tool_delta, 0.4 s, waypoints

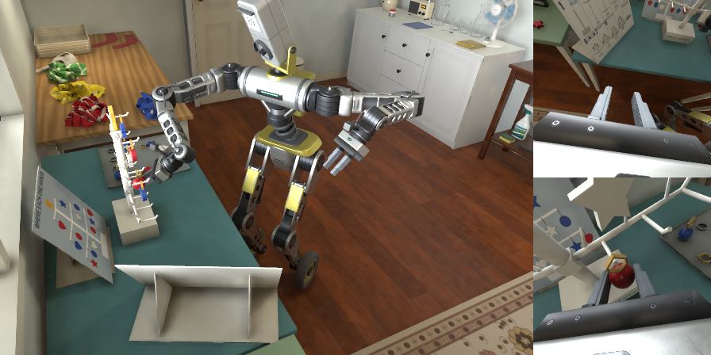R -450 888 1207, -81 58 -7, -9 0 100, 40. L 225 709 1058, -63 72 -30, -39 5 92, 36. Base. Camera 1026, 1 58 82, 100 -2 0

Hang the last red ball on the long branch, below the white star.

R502492524500500500497 L500500500 B500500500
